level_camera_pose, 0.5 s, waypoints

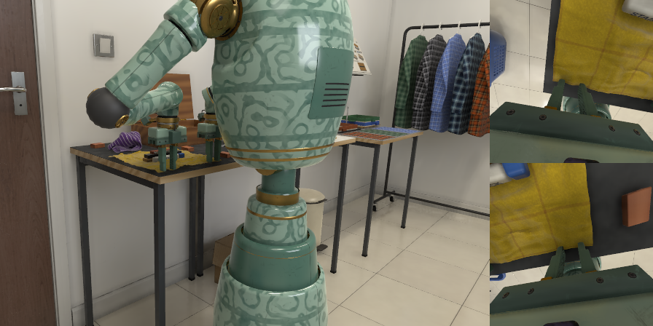R -98 276 1283, 0 100 -1, 65 0 76, 26. L -224 276 1136, 0 100 0, 67 0 75, 26. Base. Camera 1094, 1 22 98, 100 -4 0
R476569571500600499565500576026 L444569534500600500567500575026 B500500500

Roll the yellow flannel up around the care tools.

R476570571500600500565500576026 L444570534500600500567500574026
